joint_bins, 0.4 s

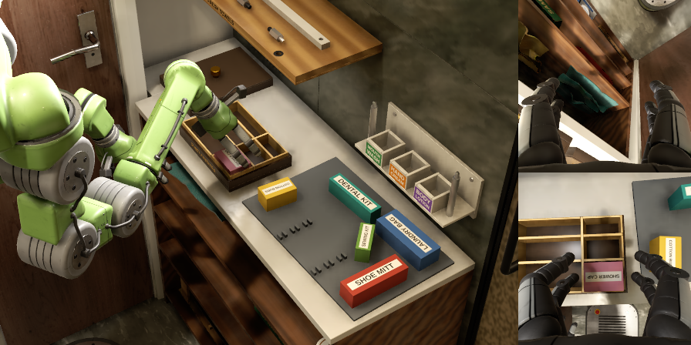R joints -36 -7 65 57 129 110 -95, 548 62 887, 47 2 -88, 3 -100 0, 86, tips 18 -51 147, 18 52 146, -18 51 147, -18 -50 147. L joints 1 -46 32 120 148 102 106, 349 205 771, 37 1 -93, -70 66 -27, 126, tips 18 74 147, 18 -74 147, -18 -74 147, -18 74 147. Torso joints 657. Base. Camera -105 -1255 2152, 35 65 -68, 88 -48 -1

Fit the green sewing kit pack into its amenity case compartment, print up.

152 129 143 124 116 152 115 172 128 128 128 128 128 128 128 128 128 128 128 128 128 128 128 128 128 128 128 255 128 128 128 128 128 128 128 128 128 128 128 128 128 128 128 128
